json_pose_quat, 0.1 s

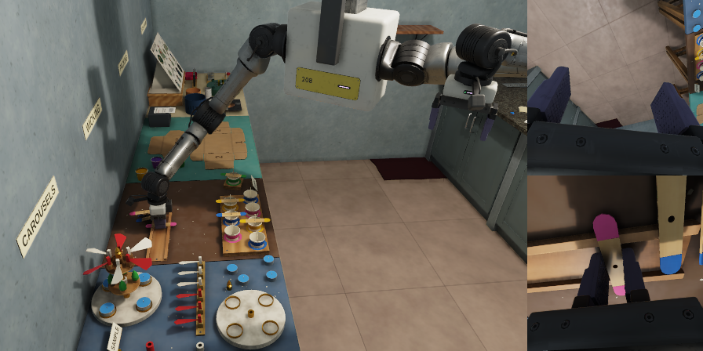R 383 -484 23, 0 0 -100, -80 -60 0, 20. L 368 402 627, 0 0 -100, 0 -100 0, 94. Base. Camera 1298 408 1000, -76 -39 -53, -47 88 3
{"right": {"position": [0.383, -0.484, 0.023], "rotation": [0.001, 0.896, -0.445, 0.000], "gripper": 0.020}, "left": {"position": [0.368, 0.402, 0.627], "rotation": [0.000, 1.000, 0.000, 0.000], "gripper": 0.094}, "base": [0.000, 0.000, 0.000]}

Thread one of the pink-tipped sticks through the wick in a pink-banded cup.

{"right": {"position": [0.382, -0.483, 0.046], "gripper": 0.016}}
